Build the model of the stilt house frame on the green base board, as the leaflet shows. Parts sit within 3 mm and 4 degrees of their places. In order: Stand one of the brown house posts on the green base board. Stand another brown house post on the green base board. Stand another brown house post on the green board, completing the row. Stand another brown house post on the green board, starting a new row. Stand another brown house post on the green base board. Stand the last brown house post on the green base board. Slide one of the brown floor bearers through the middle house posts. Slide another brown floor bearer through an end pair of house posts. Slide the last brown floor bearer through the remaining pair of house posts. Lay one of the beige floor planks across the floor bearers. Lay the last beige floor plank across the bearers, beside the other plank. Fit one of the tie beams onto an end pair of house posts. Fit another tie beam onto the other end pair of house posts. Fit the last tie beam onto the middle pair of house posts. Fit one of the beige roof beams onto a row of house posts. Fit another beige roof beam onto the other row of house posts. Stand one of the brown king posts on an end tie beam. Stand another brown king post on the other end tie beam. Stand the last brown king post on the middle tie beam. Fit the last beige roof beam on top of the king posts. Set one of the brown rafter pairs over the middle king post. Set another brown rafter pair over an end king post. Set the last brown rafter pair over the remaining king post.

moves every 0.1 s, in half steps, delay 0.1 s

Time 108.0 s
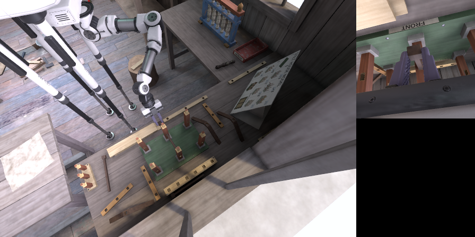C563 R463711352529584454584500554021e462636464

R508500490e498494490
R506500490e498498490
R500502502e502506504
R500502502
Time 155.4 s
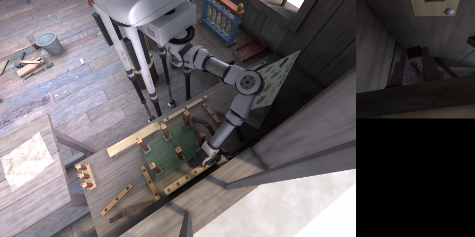C563 R555724308564576515449527582021e563621356

R490386516502498500500e513438542
R490386516e519456546
R490386516
R490384516
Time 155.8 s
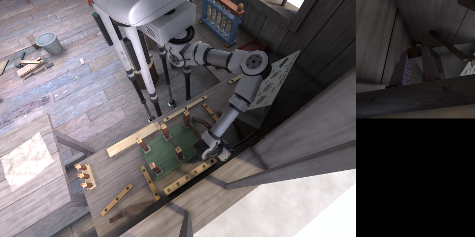C563 R554699311563576515449527582021e565609365

R486386516502500500500e501448540
R474392522502506500500e505466538
R455404527504512500500e497464530
R431430533506520498500e484462512
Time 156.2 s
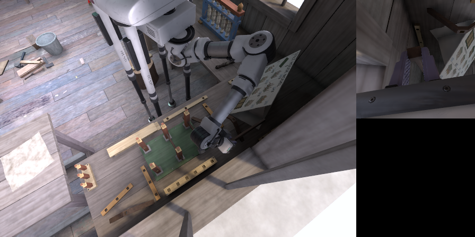C563 R549676315564576513451527583021e565599373

R409456536506528496500
R397484536506532496500
R393500536506534498500
R391506536506536498500
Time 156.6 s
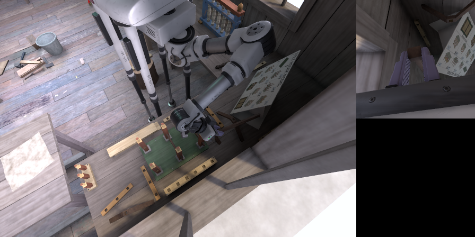C563 R531668323567574502470524592021e559594369

R391506538508536498500
R391506536508536498500
R389506536506536498500
R389506536506534500500
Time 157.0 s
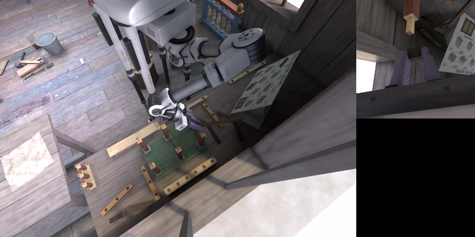C563 R505669332567573486499520598021e547592357

R389506536506534500500
R387506536506536498500
R387506536506536498500
R387506536506536498500
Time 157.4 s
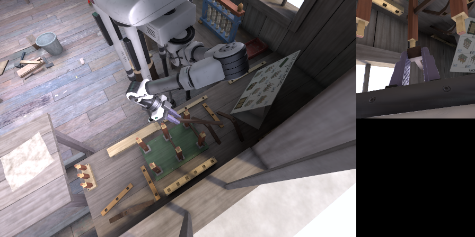C563 R485670339564573474521516596021e527592344

R387506536506536498500
R387506536506534498500
R387506536506534500500
R387506538506536500500
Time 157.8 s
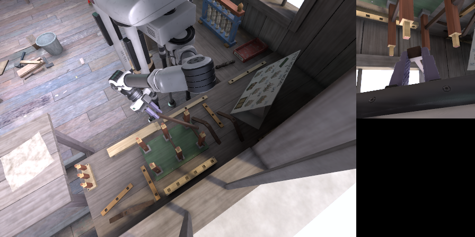C563 R459671348556573461547511587021e502594337

R387506540506536498500
R385506538506536498500
R385506538506536498500
R387510538506536498500
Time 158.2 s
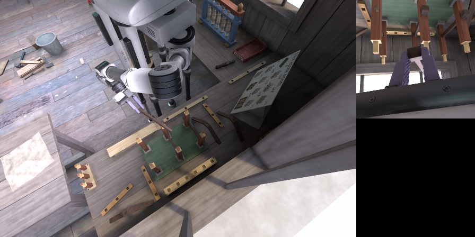C563 R435673357545574450569507572021e478598337

R389518538506534498500e400518522
R401542532506530500500e407520526
R419568526506526500500e418534520
R450594513504518500500
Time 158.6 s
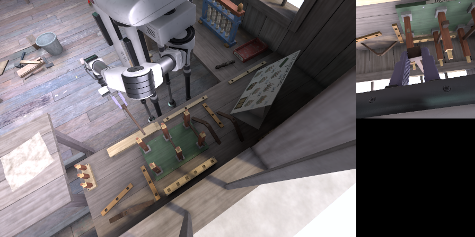C563 R417679364536576445582503558021e458603341

R474608504502510500500
R494614496
R500608496
R502588496
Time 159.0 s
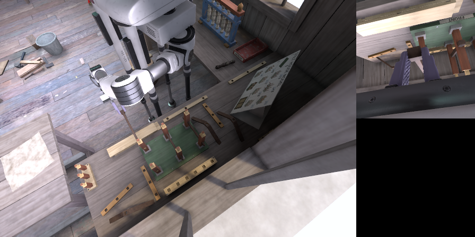C563 R412701365533576444585502552021e449617340

R502562496
R502532498
hold
R500500500
